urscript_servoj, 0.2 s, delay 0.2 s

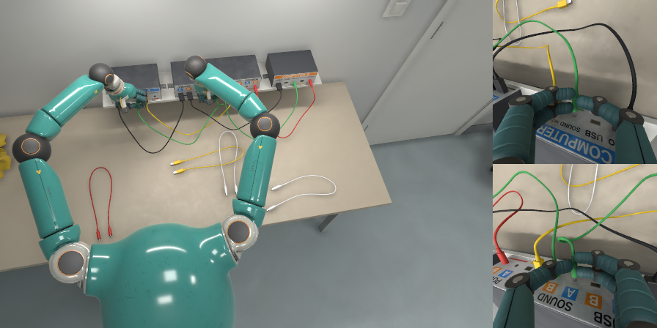R joints 132 58 -89 72 -91 100 128, 645 -256 192, 14 -32 -94, -1 95 -32, 2, tips 0 -11 131, 12 7 131, -12 9 132. L joints 137 47 -95 66 -58 71 135, 647 31 193, 14 -33 -94, 0 94 -33, 1, tips 0 10 131, 12 -7 132, -12 -9 132. Torso joints 356. Base. Camera -194 -85 1347, 42 -18 -89, -20 -97 10
servoj([2.3071, 1.0064, -1.5482, 1.2507, -1.5885, 1.7376, 2.2376]) # right
rq_move(252) # right
set_thumb([0.000, -0.011, 0.131]) # right
set_index([0.012, 0.007, 0.131]) # right
set_middle([-0.012, 0.009, 0.132]) # right
servoj([2.3907, 0.8290, -1.6567, 1.1526, -1.0146, 1.2417, 2.3647]) # left
rq_move(252) # left
set_thumb([0.000, 0.010, 0.131]) # left
set_index([0.012, -0.007, 0.132]) # left
set_middle([-0.012, -0.009, 0.132]) # left
set_torso([0.356])
set_base([0.000, 0.000, 0.0000])

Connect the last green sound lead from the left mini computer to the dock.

servoj([2.3026, 0.9830, -1.5497, 1.2019, -1.5965, 1.7301, 2.2104]) # right
rq_move(255) # right
set_thumb([0.000, 0.015, 0.108]) # right
set_index([0.012, -0.015, 0.115]) # right
set_middle([-0.012, -0.015, 0.115]) # right
servoj([2.3832, 0.8083, -1.6541, 1.1031, -1.0134, 1.2506, 2.3404]) # left
rq_move(255) # left
set_thumb([0.000, -0.015, 0.108]) # left
set_index([0.012, 0.014, 0.116]) # left
set_middle([-0.012, 0.015, 0.115]) # left
